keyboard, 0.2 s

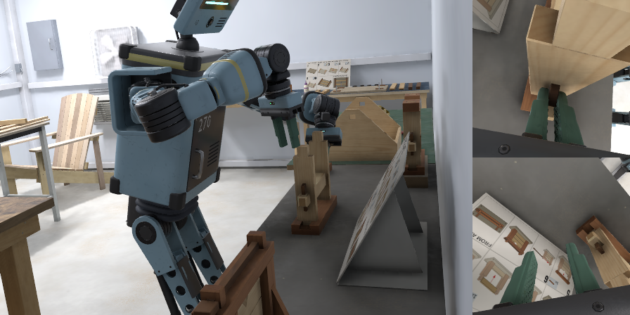R 106 264 1318, 14 99 4, -59 6 81, 36. L 236 423 1696, -21 82 -54, -94 -1 35, 9. Base. Camera 561, -2 22 98, 100 9 0

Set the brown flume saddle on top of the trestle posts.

L> x9
